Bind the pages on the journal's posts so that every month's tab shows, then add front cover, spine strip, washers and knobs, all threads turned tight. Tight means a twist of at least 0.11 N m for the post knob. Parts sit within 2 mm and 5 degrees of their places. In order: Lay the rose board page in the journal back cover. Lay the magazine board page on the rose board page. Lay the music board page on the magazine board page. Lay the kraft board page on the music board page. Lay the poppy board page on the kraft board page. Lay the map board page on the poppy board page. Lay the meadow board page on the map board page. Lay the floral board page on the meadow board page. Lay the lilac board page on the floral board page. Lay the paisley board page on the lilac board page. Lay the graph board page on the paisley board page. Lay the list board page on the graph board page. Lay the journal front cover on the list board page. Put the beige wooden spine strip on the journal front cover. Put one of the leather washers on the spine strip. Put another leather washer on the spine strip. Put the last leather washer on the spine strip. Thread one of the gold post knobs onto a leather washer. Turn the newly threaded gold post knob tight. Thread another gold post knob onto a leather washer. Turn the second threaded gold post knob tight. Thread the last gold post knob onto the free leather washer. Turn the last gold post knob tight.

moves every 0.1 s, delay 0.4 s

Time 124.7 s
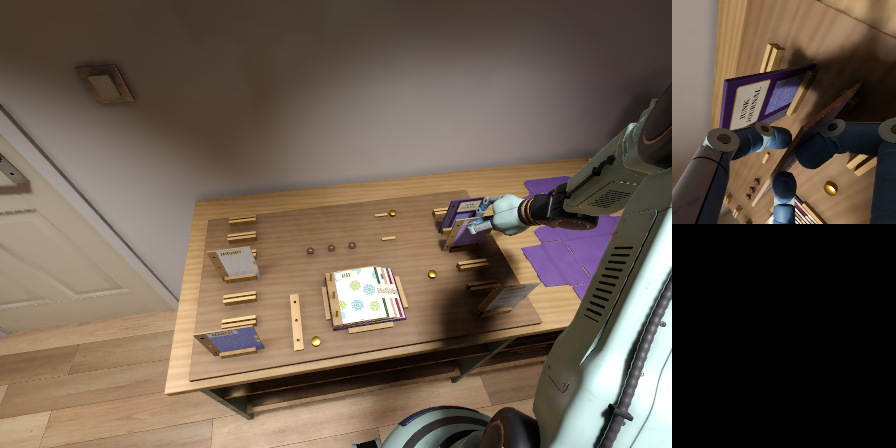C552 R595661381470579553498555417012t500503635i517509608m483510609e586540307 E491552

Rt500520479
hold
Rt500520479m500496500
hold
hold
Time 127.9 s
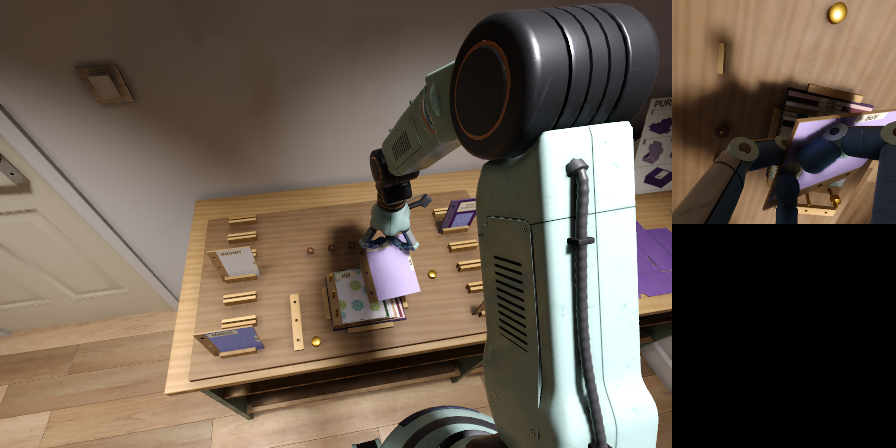C552 R531662359507600494487495401021t500517630i516512607m484512606e540533307 E491552

R481521492482501506500
R489522495488501504500
R496520498494501502500
R500513499
R500505500499500501500
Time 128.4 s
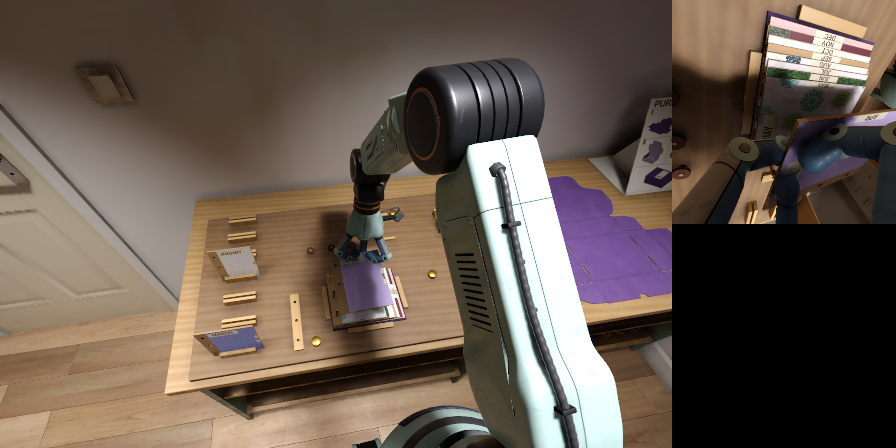C552 R516671352496592461487461409021t500517630i516512607m484512606e534547319 E491552

hold
hold
hold
R501501500501501500500
R501503500
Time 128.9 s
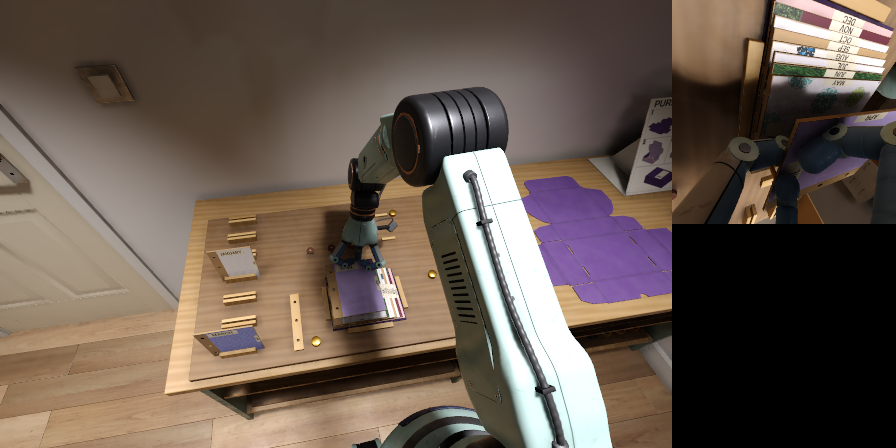C552 R514678351493588453488452413021t500517630i516512607m484512606e533558325 E491552

R500505501
R500505501
R501504500
R501503500
R500503500
R499502501
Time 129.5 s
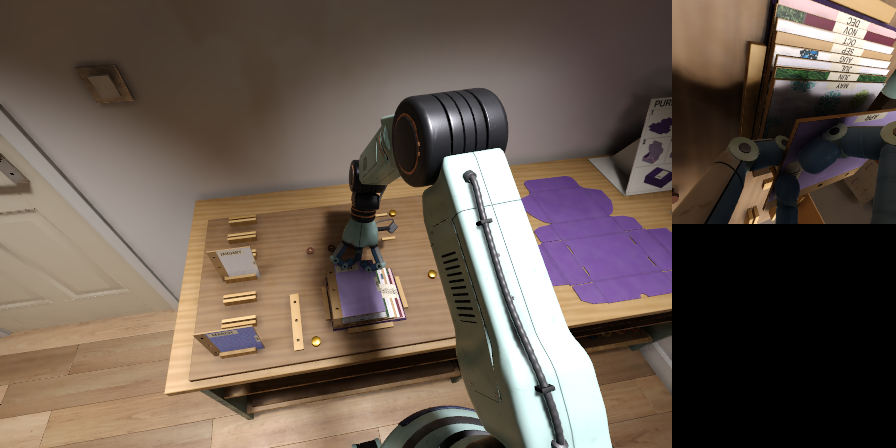C552 R514679351493588453487453413021t500517630i516512607m484512606e533558325 E491552

R499501500
R499501499
R500501499
R501501499
hold
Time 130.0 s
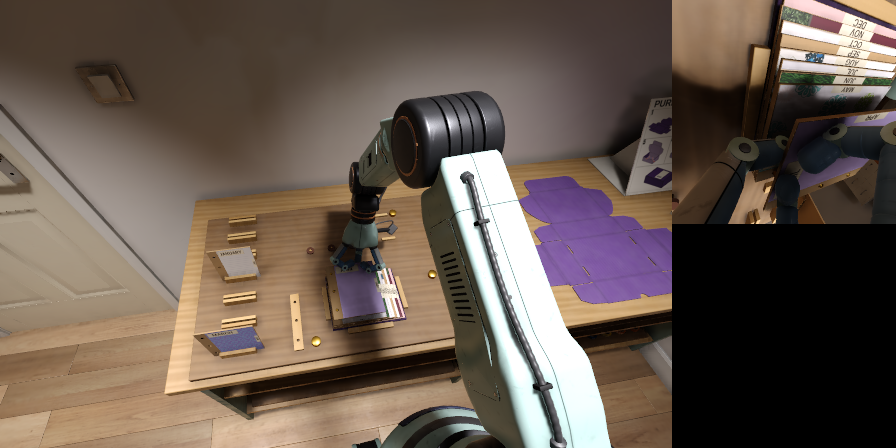C552 R514681351493588453488453413021t500517630i516512607m484512606e533559326 E491552

R501501501
hold
R500501501
R499502500
R499503500
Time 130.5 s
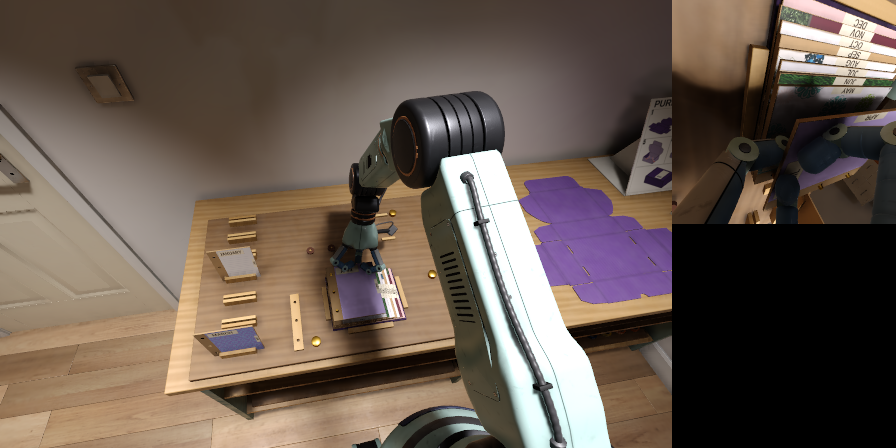C552 R514681351493588453487453413021t500517630i516512607m484512606e533560326 E491552

R500503500500500499500
R500503500
R500502500
hold
hold
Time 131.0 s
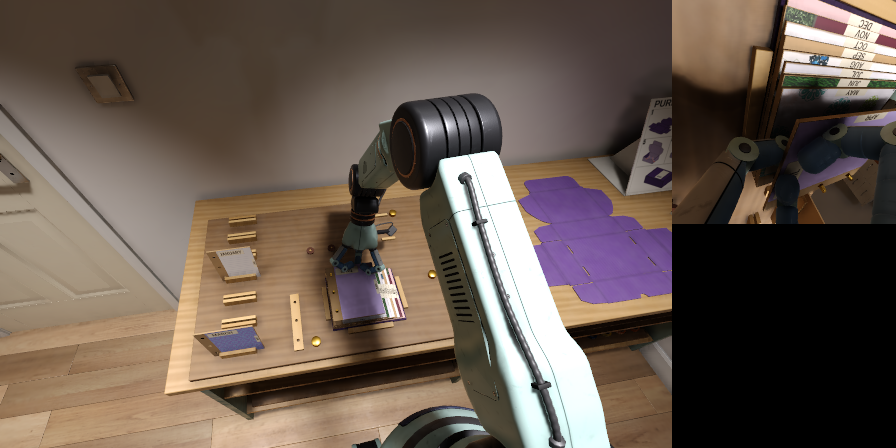C552 R514682351493588453487453413021t500517630i516512607m484512606e533560326 E491552

R498495512t500487514
R496489523501500500500t500477520
R495484528502500499500t500476519i501497501m500497502
R493483522504500498500t500491506i500499500m500499501
R485483507510499497500
R477483492515499497500t500504497i499501500m500501499
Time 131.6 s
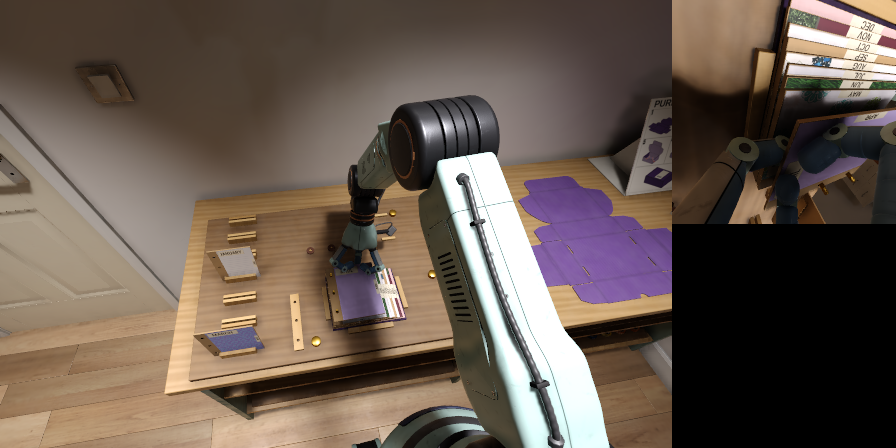C552 R514682353494588453487453413021t500516632i516511608m484511607e533562327 E491552

R469481481518498496500t500503498
R464480476519498496500
R461479471519498497500
R461480468518498498500
R461481467518498500500
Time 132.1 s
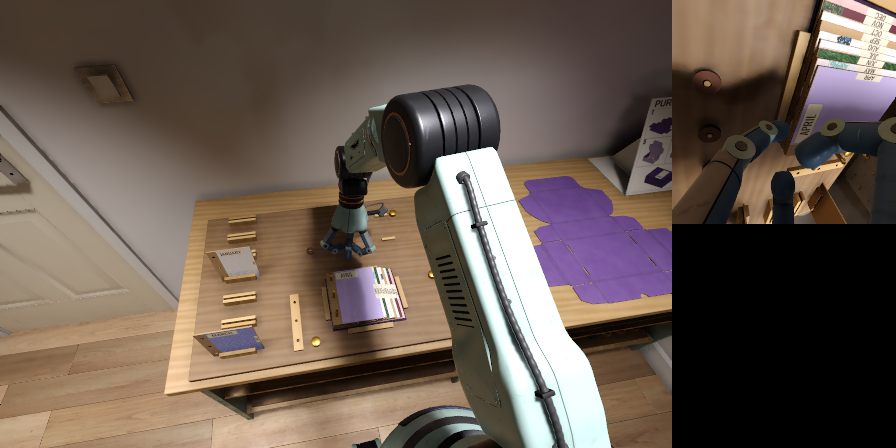C552 R507673360497594466486466407011t500498648i517509608m483509609e529554322 E491552

R461482466517498501500
R462483465516497502500
R463482464515496504500
R464482463515496505500
R466482464514496506500
